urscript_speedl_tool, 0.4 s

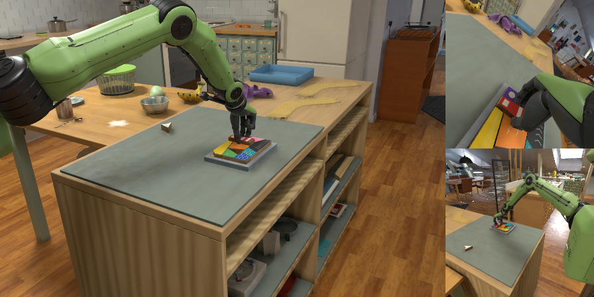R 46 465 1140, 1 100 2, 50 -2 87, 25, tips 15 26 124, 24 65 125, 7 66 125, -10 43 56. Base. Camera 516, -1 40 92, 100 3 0

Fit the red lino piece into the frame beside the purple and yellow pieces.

speedl(in_tool([0.000, 0.000, 0.000, 0.00, 0.00, 0.00]), a=5)
rq_move(152)
set_thumb([0.001, -0.019, 0.000])
set_index([0.001, 0.025, 0.000])
set_middle([0.000, 0.025, 0.001])
set_ring([0.000, -0.002, 0.004])
set_base([0.000, 0.000, 0.000])
